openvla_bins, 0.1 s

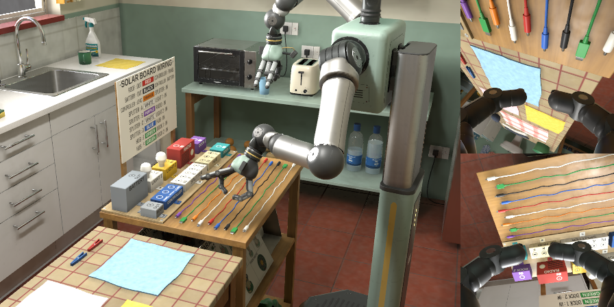R 161 -271 2127, 0 93 37, -46 33 -82, 20, tips 0 -20 129, 23 103 129, 0 18 131, -23 103 129. L -5 142 1861, -50 86 9, 83 50 -25, 20, tips 0 20 129, 23 -103 129, 0 -18 131, -23 -103 129. Base. Camera 947, 1 -93 -37

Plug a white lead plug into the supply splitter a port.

128 128 128 128 128 128 41 128 128 128 128 128 128 128 128 128 128 128 128 131 130 128 127 125 125 40 128 128 128 128 128 128 128 128 128 128 128 128 128 128 128
